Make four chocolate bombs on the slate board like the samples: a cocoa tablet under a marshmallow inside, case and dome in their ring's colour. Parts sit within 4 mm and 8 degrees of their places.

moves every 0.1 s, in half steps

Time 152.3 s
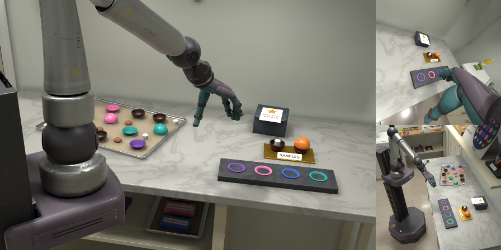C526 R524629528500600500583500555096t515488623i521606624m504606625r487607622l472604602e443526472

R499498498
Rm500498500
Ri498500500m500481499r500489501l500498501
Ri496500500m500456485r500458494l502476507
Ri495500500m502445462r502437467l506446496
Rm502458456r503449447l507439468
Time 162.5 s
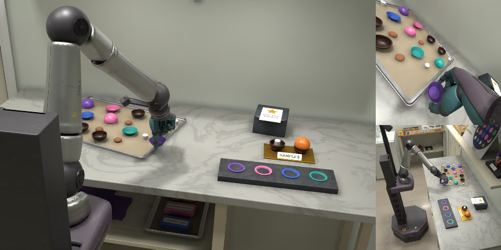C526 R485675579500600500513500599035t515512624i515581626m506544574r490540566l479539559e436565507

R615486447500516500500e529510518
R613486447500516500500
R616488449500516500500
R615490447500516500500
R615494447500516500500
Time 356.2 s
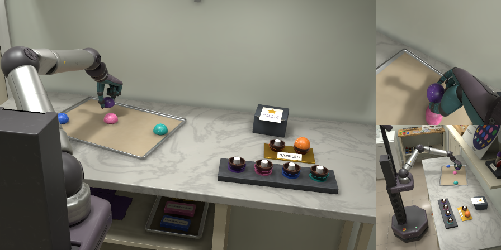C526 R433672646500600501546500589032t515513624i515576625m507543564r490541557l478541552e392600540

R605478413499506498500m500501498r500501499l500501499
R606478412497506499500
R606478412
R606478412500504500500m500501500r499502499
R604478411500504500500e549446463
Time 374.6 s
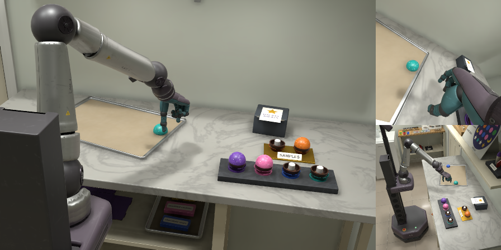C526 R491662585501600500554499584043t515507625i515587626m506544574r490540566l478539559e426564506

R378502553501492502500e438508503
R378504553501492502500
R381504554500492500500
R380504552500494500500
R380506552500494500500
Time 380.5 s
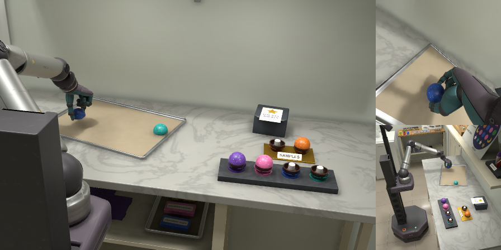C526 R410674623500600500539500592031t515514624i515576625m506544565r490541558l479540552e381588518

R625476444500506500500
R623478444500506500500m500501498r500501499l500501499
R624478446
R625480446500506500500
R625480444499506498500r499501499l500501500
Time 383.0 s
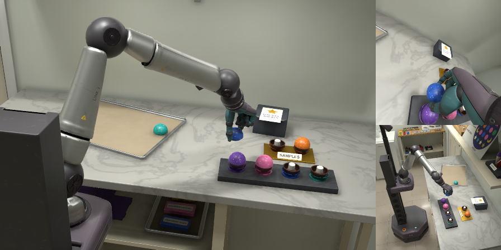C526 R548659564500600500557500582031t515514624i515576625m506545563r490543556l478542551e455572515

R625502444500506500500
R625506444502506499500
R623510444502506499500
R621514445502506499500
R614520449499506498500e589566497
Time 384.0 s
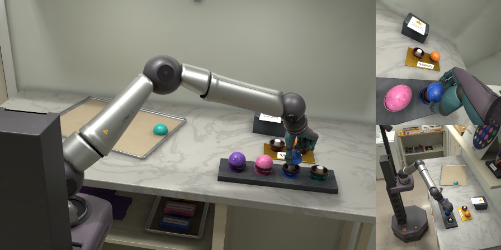C526 R589668547500600500563500578031t515514624i515576625m506545563r490543556l478542551e489594515

hold
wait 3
R496498499
R494498500
hold
hold
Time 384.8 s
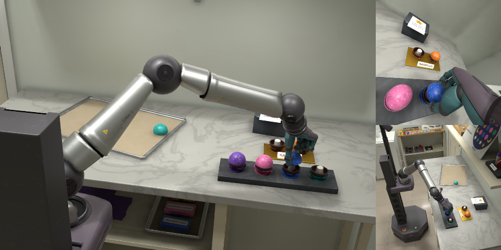C526 R588669547500600500563500578031t515514624i515576625m506545563r490543556l478542551e489594515

hold
R498510501
R498522501
R497528499
R499524498t500513499
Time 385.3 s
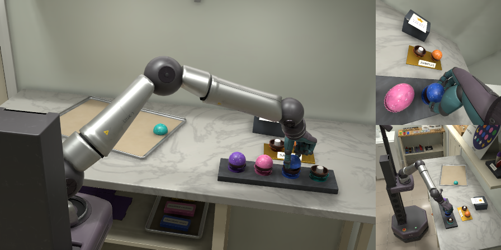C526 R588672547500600500563500578031t515514624i515576625m506545563r490543556l478542551e490595515

R499516498
R497512499
hold
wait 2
Rt501506499i501493499
R497496499t501500500i500499500
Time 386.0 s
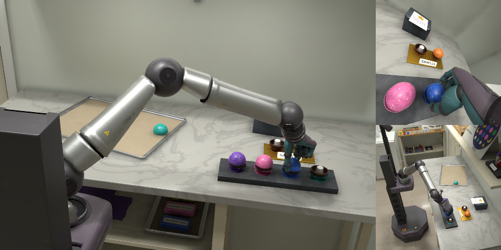C526 R588675547500600500563500578032t514514625i515576625m506545563r490543556l478542551e490596515

R497494499t500498500i500502500
R497490499t500496500i500504500
R497476497t500492500i500510500m500499503r500499502l500499501
R494460500t500494500i500509500m500499506r501497503l500500503
R476450512t501498500i500506500m500500507r500498506l500499504
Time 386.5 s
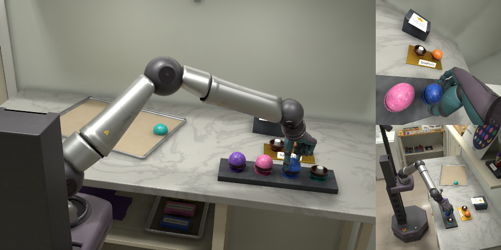C526 R588671547500600500563500578043t514506625i515585626m506544565r490541558l478541552e489595515

R453452530i500501500m500500506r500499504l501497504
R423460549m500500506r500500503l501498505
R402468562500498500500r500500502e420448527
R390476570r500500502e414450527
R388484571500498500500r500500502l500500502e413454523
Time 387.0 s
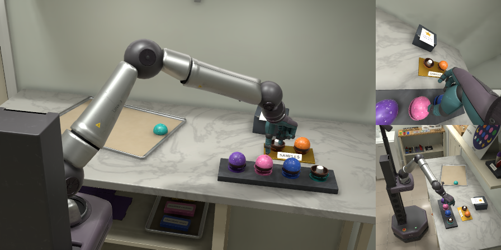C526 R572663558500600500562500578043t515507624i515586626m506544574r490540563l478539558e475585519

R386490572500498500500r500500502e416460518
R386494572r500500502
R386496572500498500500r500500502
R387498573l501500500
R386502572500498500500
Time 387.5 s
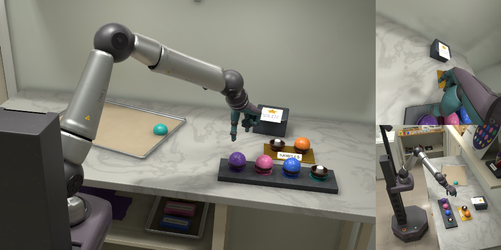C526 R550662573501600500561499579043t515507624i515586626m506544574r490540566l478539560e457577521

R387504573
R386506572500498500500
R387506573e430494518
R386508572501496502500e431500520
R387510573e431504522
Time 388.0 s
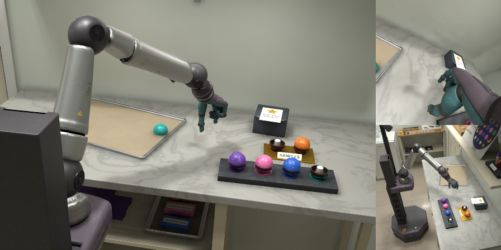C526 R522664591501600500560499580043t515507624i515586626m506544574r490540566l479539560e441574524

R388514571
R389514573500498500500
R390516570
R390520570
R395524567500498500500
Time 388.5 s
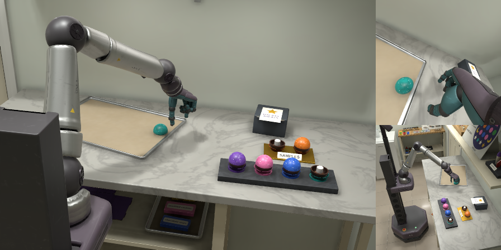C526 R500667605500600500559500581043t515507624i515586626m506544574r490540566l479539560e426576528

R406528561
R430532545
R455534529
R479524513
hold
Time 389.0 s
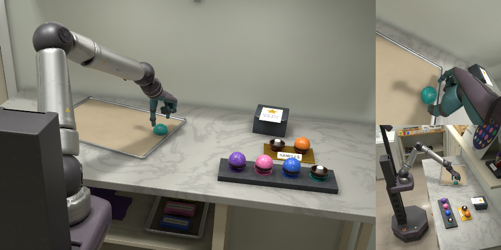C526 R483674616500600500558500581043t515507624i515586626m506544574r490540566l479539560e418581533

hold
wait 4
R503500497
hold
hold
hold
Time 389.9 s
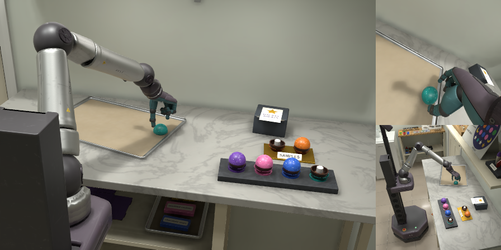C526 R483675616500600500558500581043t515507624i515586626m506544574r490540566l479539560e418582533

R503516497
R503534497
R501544497e508516518
R499540498e507516517
R499530498e506512513
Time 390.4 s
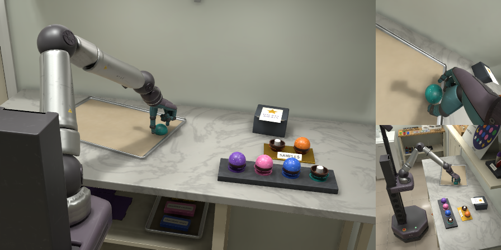C526 R483682616500600500558500581043t515507624i515586626m506544574r490540566l479539560e419584536

R501520497e507508508
R501510497e504504505
Re501502504
hold
hold
hold
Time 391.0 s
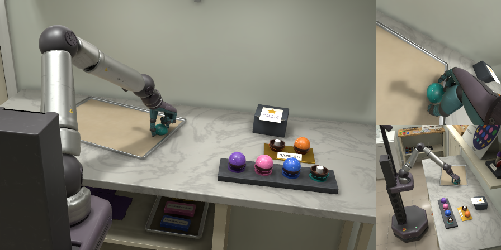C526 R483684616500600500558500581043t515507624i515586626m506544574r490540566l479539560e420584537

Rt500504500i500496500
hold
Rt500504500i500495500
Rt500504500i500495500
Ri500495500
Rt500503500i500495500
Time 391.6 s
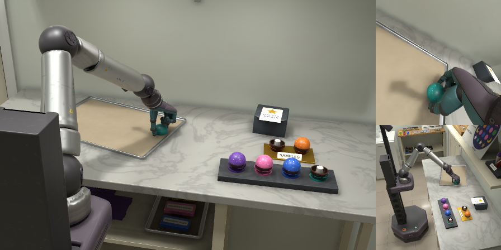C526 R483684616500600500558500581034t515512625i515579626m506544574r490540566l479539560e420584537

Rt500503500i500495500
Rt500502500i500498500
Rt500507499i500494499m500500499r500500498l500500499
Rt501511499i501489498m500500497r500500497l500500497
R501496497t500512499i501488498l501500497
R503476497t501513498i502487498m500500497r500500497
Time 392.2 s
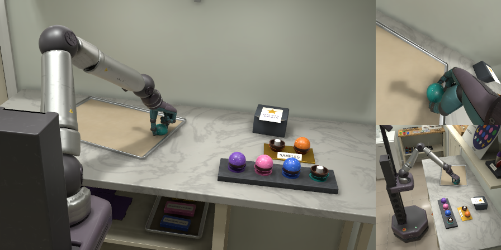C526 R483684616500600500558500581031t515514624i515576625m506544571r490540564l479539557e420584537

R510456493t500514498m500500497r500500497l501501497
R540448475m500500497
R572452456500502500500i501487498m500500497r500500497l500500498
R603460440500504500500m500500497r500501497l500500498
R613468433501506502500e565480480
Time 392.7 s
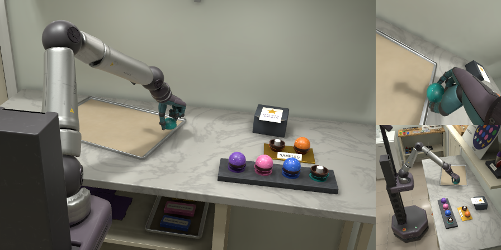C526 R494675610500600500559500581031t515515624i515576625m506544567r490540559l479540554e425579532

R616474430500506500500t501513499m500500497r500501498l500501498
R618474429500506500500
R618476429500506500500
R619476431500506500500m500501498r499501499l500501499
R618478429500506500500
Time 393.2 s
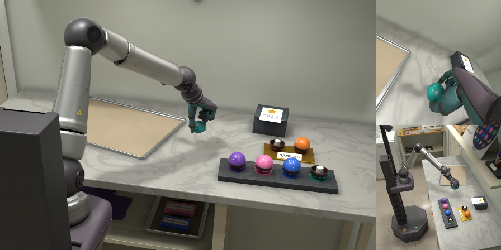C526 R520669595500600500563500578031t515514625i515576625m506544564r490541557l479541552e441577528

R618478429500506500500
R618478429500506500500t501513498r500501499e565512492
R618478429500506500500
R618480429500506500500
R618480429500506500500
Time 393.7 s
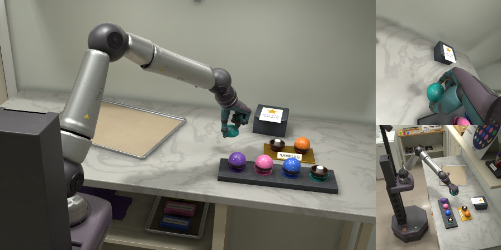C526 R546665580500600500566500575031t515515624i515576625m506545563r490542556l478541551e456579525

R618484429502506499500
R618484429501508497500
R618488429e579540492
R616490430500506500500
R618494429500506500500
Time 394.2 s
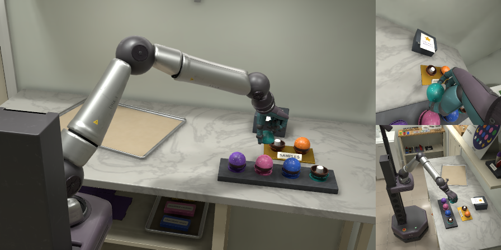C526 R573662565500600500570500572031t515515624i515576625m506545563r490542556l478541551e473586523

R618496429500508500500
R618500429
R614506430501506497500
R609512432501506497500
R598520440502506499500
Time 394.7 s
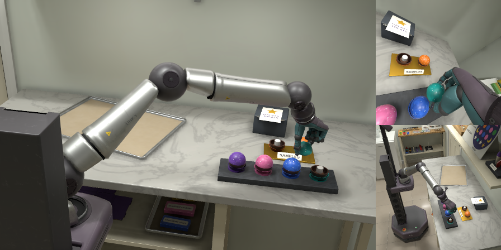C526 R597662552500600500573500569031t515515624i515576625m506545563r490542556l478541551e494602515

R573528454
R545532471
R519522488501502497500
hold
R499500498
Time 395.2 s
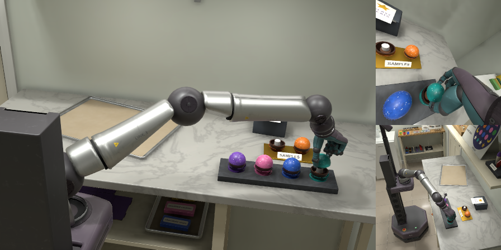C526 R610668544500600500575500567031t515515624i515576625m506545563r490542556l478541551e504613509

hold
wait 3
R496496499
hold
R496496499
hold
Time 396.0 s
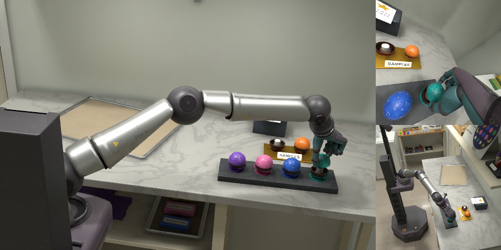C526 R609668544500600500575499567031t515515624i515576625m506545563r490542556l478541551e504612510

hold
R497510497
R497522497
R497528497
R497524499
R497518499
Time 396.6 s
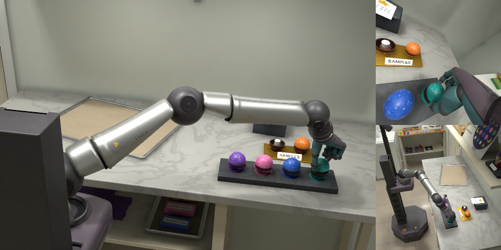C526 R609672544500600501575499567031t515515624i515576625m506545563r490542556l478541551e504613510

R497512499
R497506499
hold
hold
hold
Rt500506499i500493499
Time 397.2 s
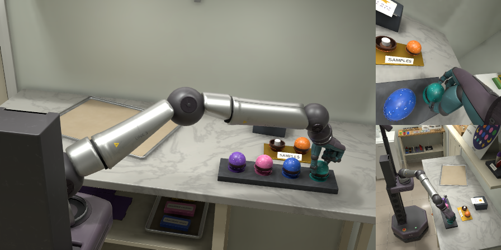C526 R609675544500600500575499567032t515514624i515576625m506545563r490542556l478541551e504613510

R499496498t500500501i500499500
R499494498t500498500i500502500
R497488497t500497500i500505500
R497474497t500491499i500511500m500499503r500499502l500499502
R495452497t500489500i500513500m500499507r500497503l500499504
R492426496t500492500m500499509r500499506l500499503
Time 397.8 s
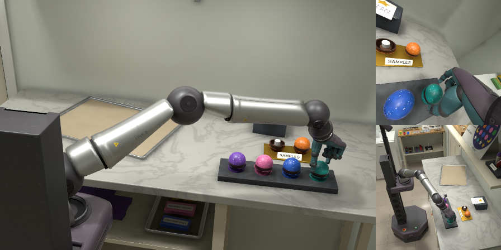C526 R609671544500600500575499567045t515505624i515587625m506544566r490541558l478541553e504612510

R483402493i500504500r500499504l501499505e485468498
R464390486500500500500m500500505r500500503
R446392481r500500502l501499504
R440408477r500500502l500500502
R447430479r500500502
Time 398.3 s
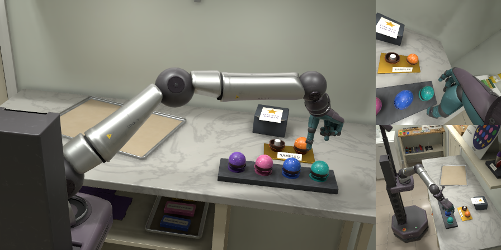C526 R603651542501600501575499567051t515502624i515591625m506543574r490540563l479539558e495599510

R466462486r500500502l500500501
R483482493r500500502
hold
hold
hold
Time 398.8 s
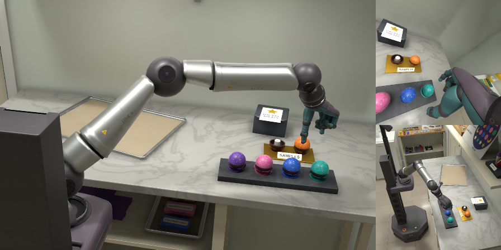C526 R598645540500600500575500567051t515502624i515591625m506543574r490540566l478539560e491594510

hold
hold
hold
hold
hold
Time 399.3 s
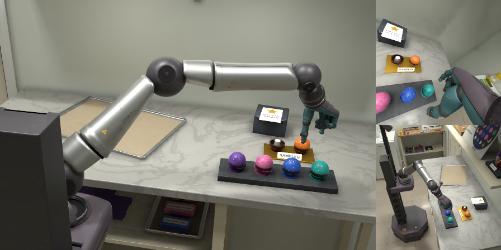C526 R598645540500600500575500567051t515502624i515591625m506543574r490540566l478539560e491594510

done
